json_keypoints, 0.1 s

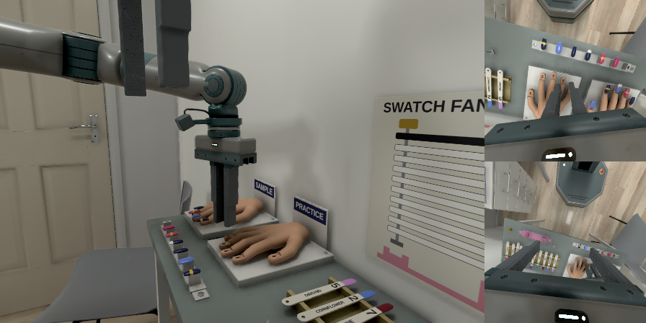R 512 -103 322, 0 0 -100, 0 100 0, 128. L 695 68 80, 0 0 -100, -23 97 0, 21. Camera 426 -408 288, 54 83 -17, 84 -55 0
{"right": {"points": [512.6, -102.6, 442.3, 512.3, -176.6, 322.4, 512.4, -28.6, 322.3]}, "left": {"points": [695.3, 67.8, 200.0, 690.0, 87.7, 80.0, 699.6, 47.8, 80.0]}}

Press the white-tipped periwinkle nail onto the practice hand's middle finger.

{"right": {"points": [512.4, -102.7, 442.3, 512.3, -176.8, 322.4, 512.4, -28.8, 322.3]}, "left": {"points": [714.4, 78.4, 205.4, 705.0, 99.7, 85.4, 724.4, 58.0, 85.3]}}
